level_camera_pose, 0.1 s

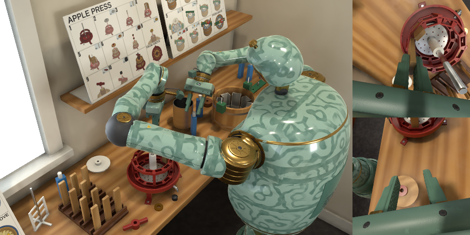R 72 873 1237, -27 75 -60, -91 -1 40, 41. L -68 832 1080, -1 100 0, -16 -1 -99, 9. Base. Camera 1057, 0 59 81, 100 -1 0
R518718559473575440409499540041 L483708520499600500484499401009 B500500500

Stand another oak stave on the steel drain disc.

L483712520499600500484500401000
